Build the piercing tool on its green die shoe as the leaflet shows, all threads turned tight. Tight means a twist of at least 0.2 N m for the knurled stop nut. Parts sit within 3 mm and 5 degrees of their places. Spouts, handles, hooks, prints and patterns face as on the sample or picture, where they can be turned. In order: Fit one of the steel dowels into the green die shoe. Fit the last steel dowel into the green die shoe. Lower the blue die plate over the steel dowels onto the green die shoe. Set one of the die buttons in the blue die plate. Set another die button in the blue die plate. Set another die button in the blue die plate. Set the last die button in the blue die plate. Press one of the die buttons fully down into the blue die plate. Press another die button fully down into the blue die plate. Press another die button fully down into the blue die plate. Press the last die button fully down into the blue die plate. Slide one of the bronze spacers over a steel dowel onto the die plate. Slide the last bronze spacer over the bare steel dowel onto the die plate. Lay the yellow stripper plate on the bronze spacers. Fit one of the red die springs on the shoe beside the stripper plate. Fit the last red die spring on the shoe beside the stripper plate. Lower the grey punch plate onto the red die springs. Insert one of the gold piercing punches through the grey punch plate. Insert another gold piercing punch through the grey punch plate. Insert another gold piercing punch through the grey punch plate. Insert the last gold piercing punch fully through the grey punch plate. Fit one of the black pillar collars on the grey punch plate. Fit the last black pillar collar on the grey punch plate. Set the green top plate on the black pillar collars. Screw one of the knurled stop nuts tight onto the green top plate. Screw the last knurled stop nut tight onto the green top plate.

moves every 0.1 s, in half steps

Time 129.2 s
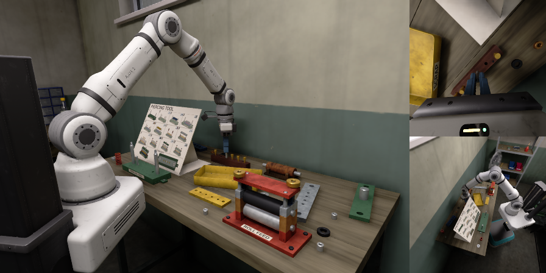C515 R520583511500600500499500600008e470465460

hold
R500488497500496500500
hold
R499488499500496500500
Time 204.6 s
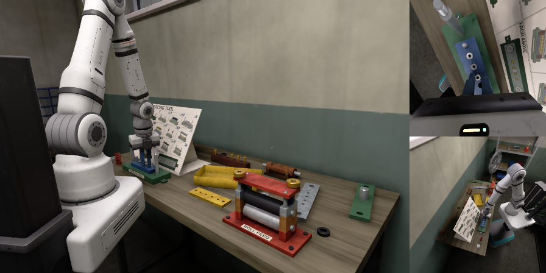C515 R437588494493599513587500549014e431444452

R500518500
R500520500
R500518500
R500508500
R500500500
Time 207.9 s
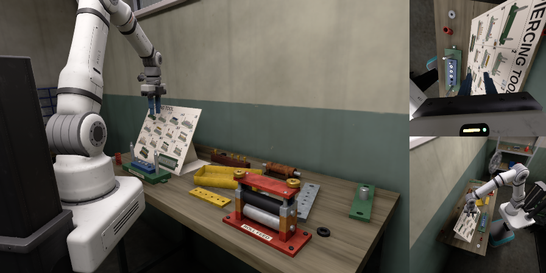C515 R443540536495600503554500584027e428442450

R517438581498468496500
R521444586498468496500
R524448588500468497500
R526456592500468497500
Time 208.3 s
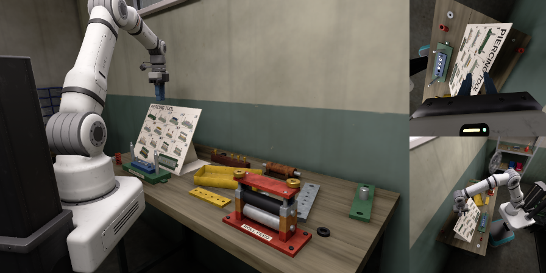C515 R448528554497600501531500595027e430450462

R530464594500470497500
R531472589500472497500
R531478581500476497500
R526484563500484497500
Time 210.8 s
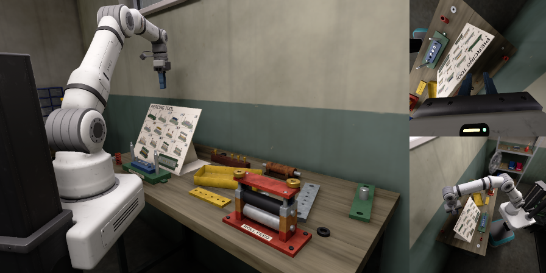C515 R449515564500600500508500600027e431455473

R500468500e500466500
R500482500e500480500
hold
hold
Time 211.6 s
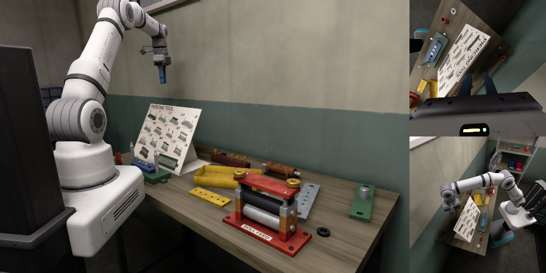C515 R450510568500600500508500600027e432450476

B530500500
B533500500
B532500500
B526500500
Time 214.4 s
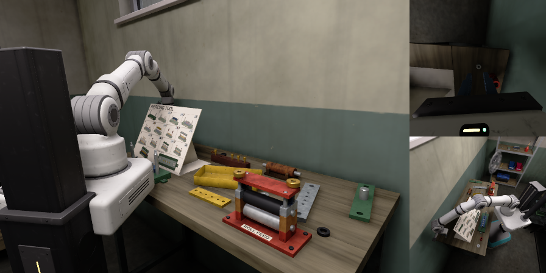C515 R448583605500600500562500579027e435487519

R498540511
R497518506
R497504500503500500500
hold
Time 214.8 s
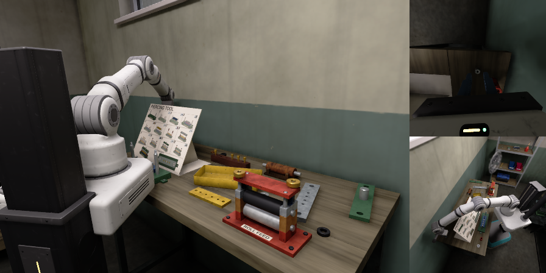C515 R447586606500600500563500578027e435492521

hold
R501522499
R503542497
R501548499
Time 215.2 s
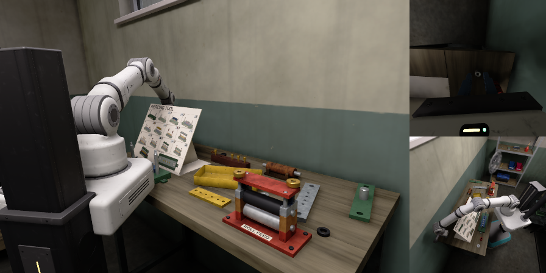C515 R447592605500600500563500578027e435494521

R500534500500500500500
R499520499
hold
hold
hold
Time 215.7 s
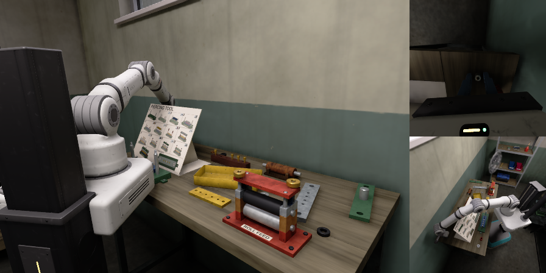C515 R447596606500600500563500578027e436497522

R500498500500500500473
hold
hold
hold
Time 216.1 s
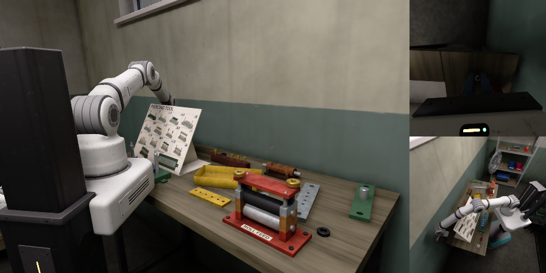C515 R447596606500600500563500578014e436497522

hold
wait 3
R493486499
R481468496
R464444494500496500500
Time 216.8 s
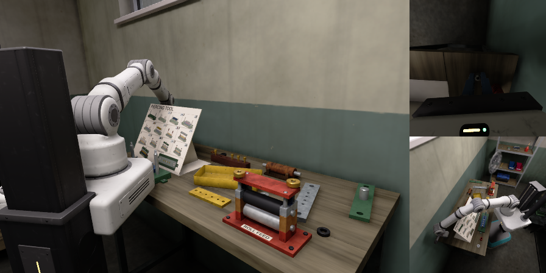C515 R446593605500600500563500578014e435495522

R450428489500492500500
R440418485500490500500
R431416480500490500500
R430418473499488501500
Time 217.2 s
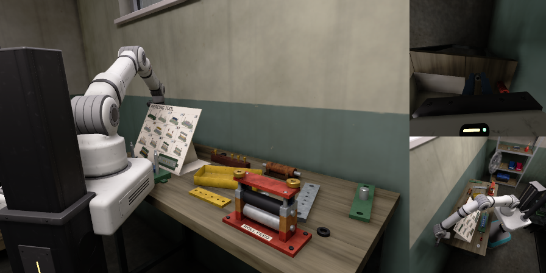C515 R433577602500600501557499582014e428481517

R428424466499486501500
R428438452500486500500
R424454438499486499500
R425476425499484499500
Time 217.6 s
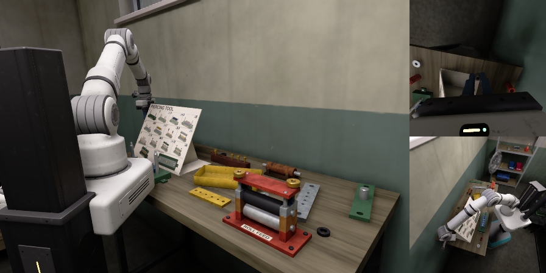C515 R417563592500600500548499587014e420466508

R431498419499484501500
R439518424499486501500
R448526438499490501500
R462526456500494500500
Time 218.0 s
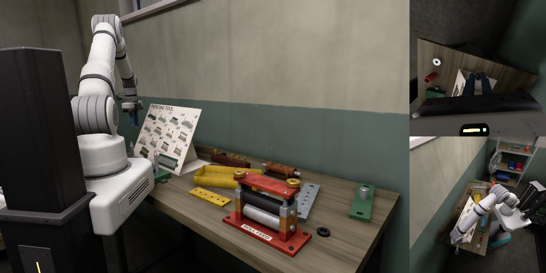C515 R404566577500600500539500592014e413456499

R475520471500496500500
R487510485
hold
hold
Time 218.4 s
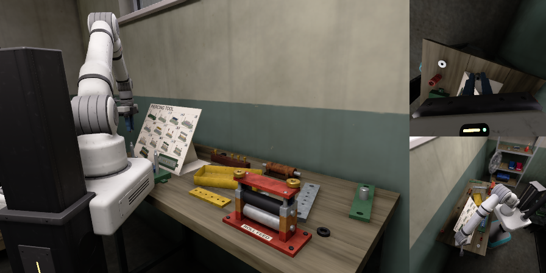C515 R400568573500600500538500593014e411455498

hold
hold
B492500500
B479500500
B467500500
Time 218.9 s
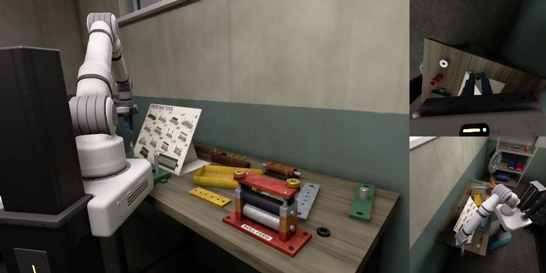C515 R400569569500600499538500593014e411455494

B462500500
B463500500
B471500500
B485500500
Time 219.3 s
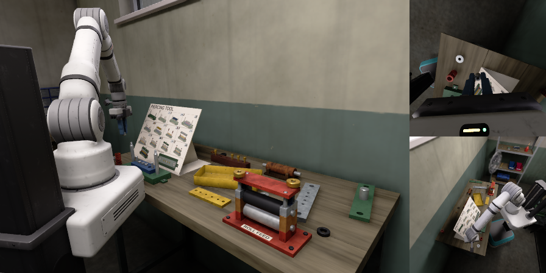C515 R397568554500600500538500593014e408455480

hold
hold
hold
hold
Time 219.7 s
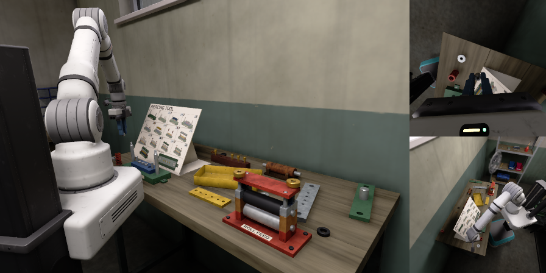C515 R396568553500600500538500593014e407455479

hold
hold
hold
hold
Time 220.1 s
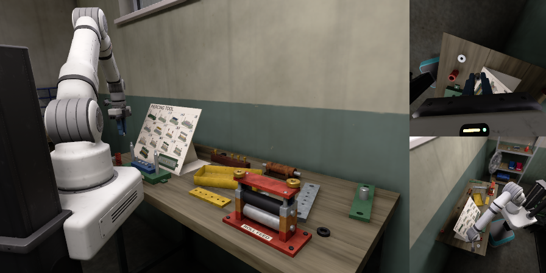C515 R396568553500600500538500593014e407455479

R500502500
R500514500e500514500
R500530500e500532500
R500540500e501542499
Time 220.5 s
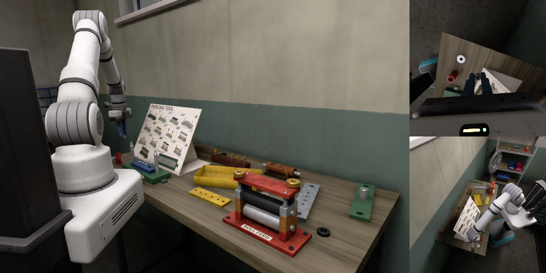C515 R396572553500600500538500593014e407458479

R500534500e501536499
R500520500e501522499
hold
hold
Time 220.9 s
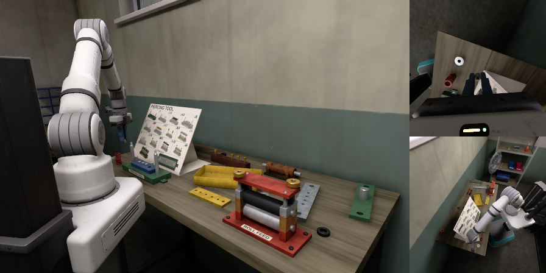C515 R396577554500600500538500593014e407464479

hold
hold
R518498484500504500500
R537494466500510500500
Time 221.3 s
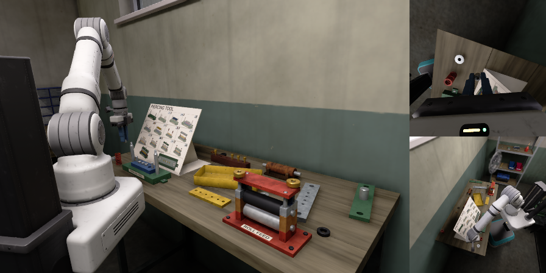C515 R399577551500600500540500592014e408463478

R558488450500520500500
R570484439500528500500
R575484431500532500500
R575484425500534500500
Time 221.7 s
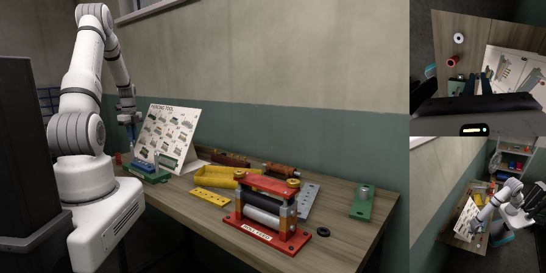C515 R414574538500600501558500582014e415455469

R571484421499534499500
R568488418499532499500
R561498414499530499500
R553506410500528500500
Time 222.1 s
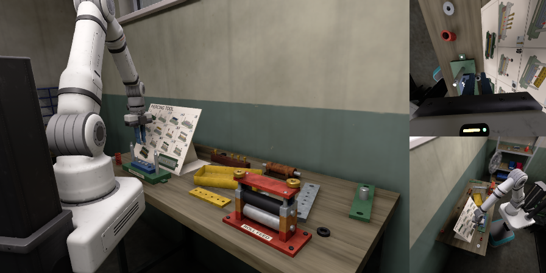C515 R428572520500600501575500566014e422447458

R546516406500526500500
R542524405499524499500
R539528405499520499500
R536530411499516499500
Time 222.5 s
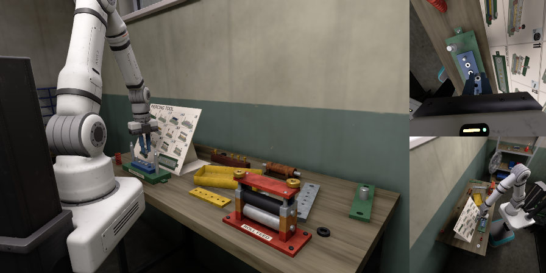C515 R437578500500600501585500552014e426442449

R531526422500512500500
R523522440499508501500
R514520461
R506518481
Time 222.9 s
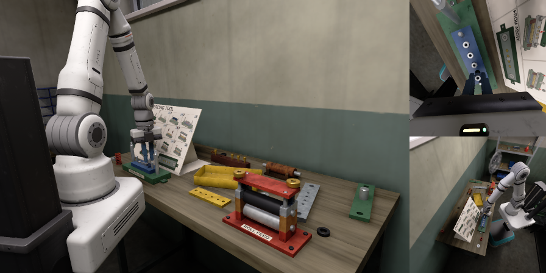C515 R441582489500600500588500548014e429442447

R501510493
hold
hold
hold
R500502503
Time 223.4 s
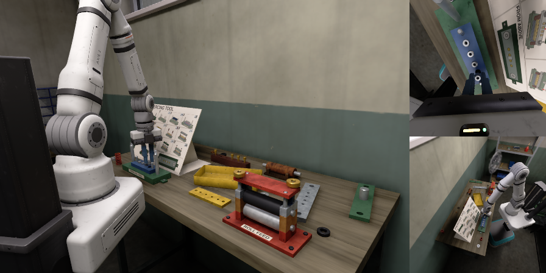C515 R441583488500600500588500548014e430442447

R500504503
R500508503
R500510500
R500512500
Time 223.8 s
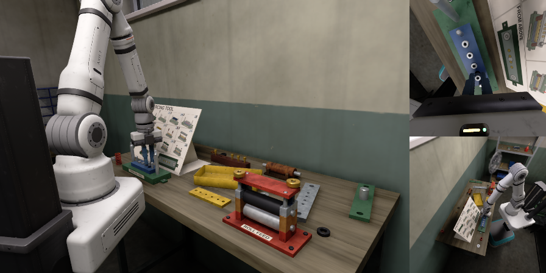C515 R441585489500600500588500548014e430443449

R500512500
R500512500
R500512500
R500514500
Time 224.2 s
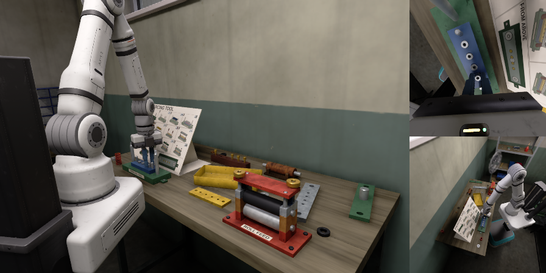C515 R441587489500600500588500548014e431444452

R500516500
R500516500
R501516499
R501518499
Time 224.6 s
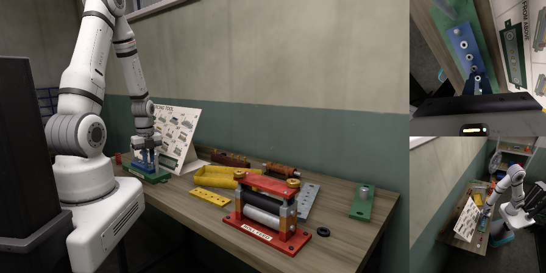C515 R441588489500600500588500548014e431445453

R501516499
R501508499
R501498499
R501496499
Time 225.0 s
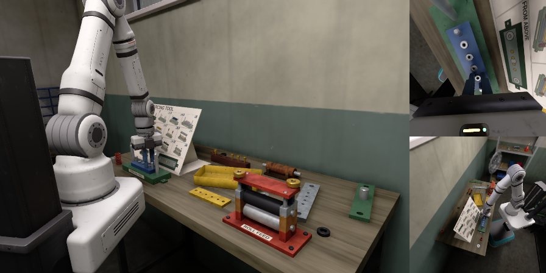C515 R441588489500600500588500548014e431445452

hold
hold
R500500500500500500500
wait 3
R500500500500500500510
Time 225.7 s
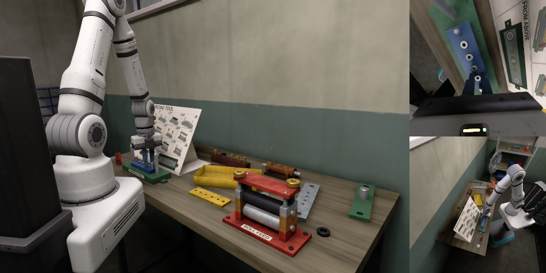C515 R441588489500600500588500548014e431445453

hold
hold
hold
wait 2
R501494499
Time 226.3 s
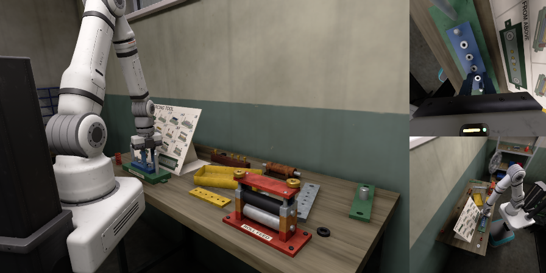C515 R441588489500600500588500548024e431445453

R501480499
R499472499
R499482499
hold
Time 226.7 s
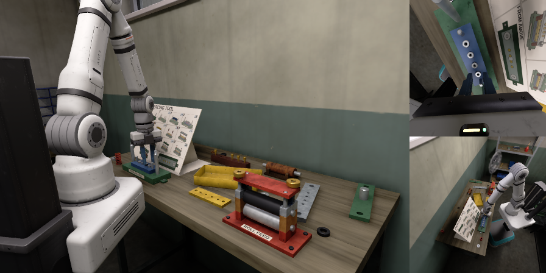C515 R441584489500600500588500548024e430443449

hold
hold
R500498500500500500476
hold
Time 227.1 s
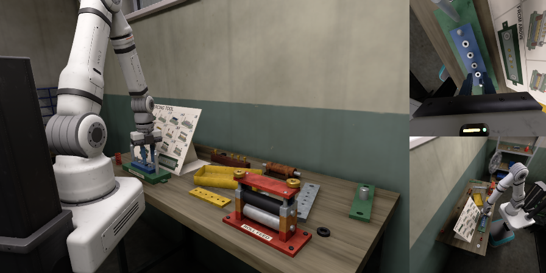C515 R441584489500600500588500548019e430443449

hold
hold
hold
hold
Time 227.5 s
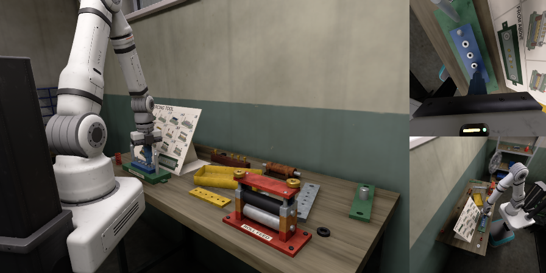C515 R441584489500600500588500548000e430443448

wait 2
R500506500
R500518500
R500526500
R500524500
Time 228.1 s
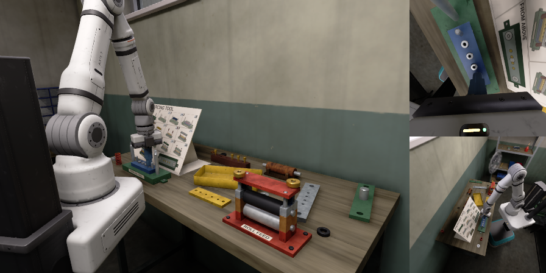C515 R441587489500600500588500548000e431444451

R501522499
R500524500
R501502501500500500510
R500500500500500500505
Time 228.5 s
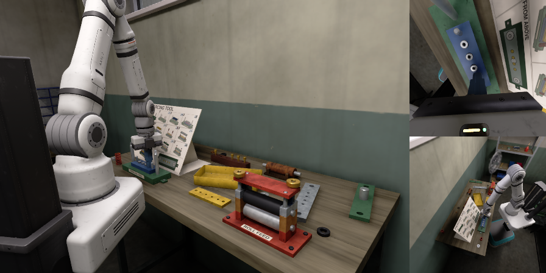C515 R441588489500600500588500548000e431445453

hold
hold
hold
hold
R500484500
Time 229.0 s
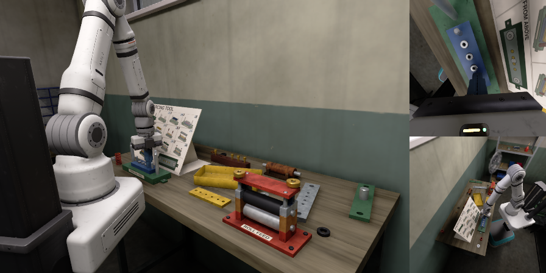C515 R441588489500600500588500548000e431445453

R500472500
R500478500
R497492503
R485500519
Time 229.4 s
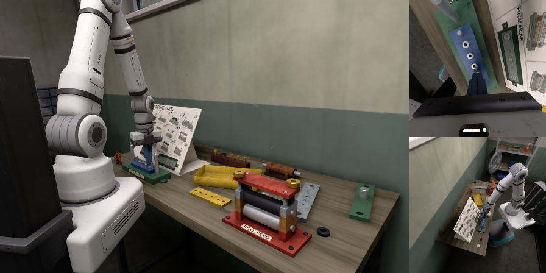C515 R441584490500600500588500548000e430443449

R471502531
R477510522
R492520509
R500520500500500500500
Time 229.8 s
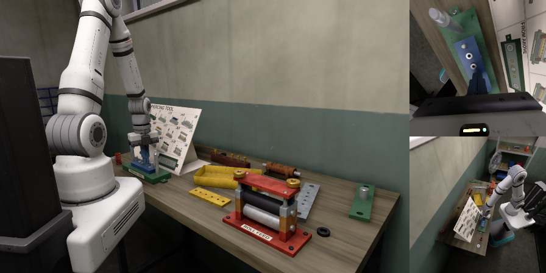C515 R437586494500600500588500548000e428444453

R500518500
R500524500
R500524500
R501524499
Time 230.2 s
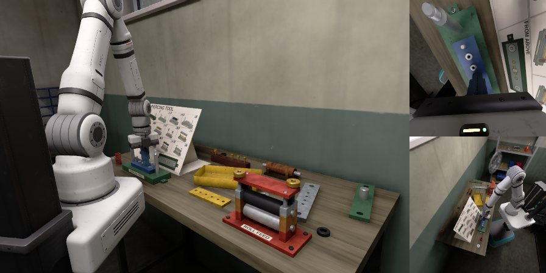C515 R437588494500600500588500548000e429446455

R500526500
R500530500
R500532500
hold
R500528500
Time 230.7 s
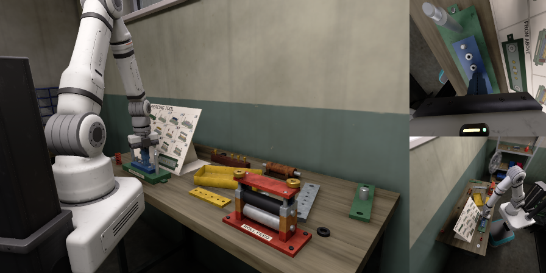C515 R437588494500600501588500548000e429446455

R500502500
R497476503
R482470516
R470482529
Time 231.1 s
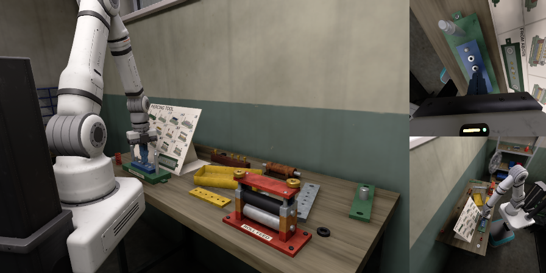C515 R434584496500600500588500548000e427444452

R477510528
R492526512
R500524500
R500522497
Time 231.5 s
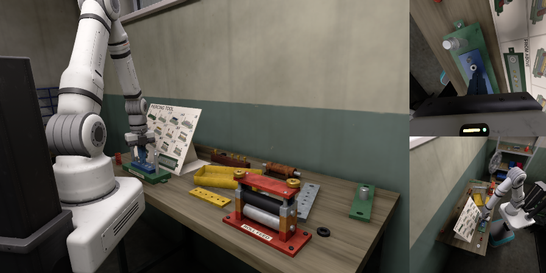C515 R432588498500600500588500548000e426446456

R501526499
R501500501
R500500503
hold
